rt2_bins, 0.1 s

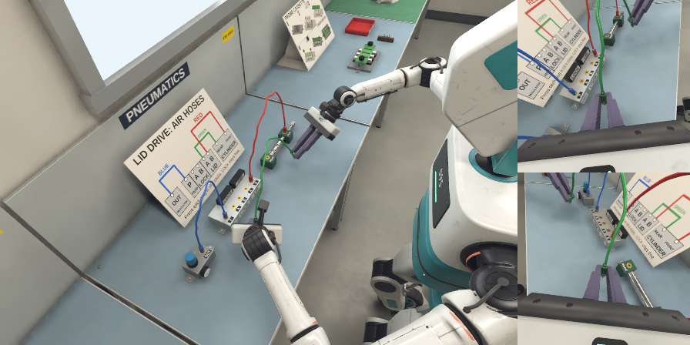R 541 -246 98, 50 53 -68, 79 -61 10, 14. L 582 77 98, 31 -63 -71, -94 -33 -11, 14. Base. Camera 343 557 932, 27 -61 -75, -94 -33 -7

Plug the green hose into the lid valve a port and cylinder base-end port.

0 138 126 129 139 122 122 255 135 114 129 115 125 134 255 128 128 128
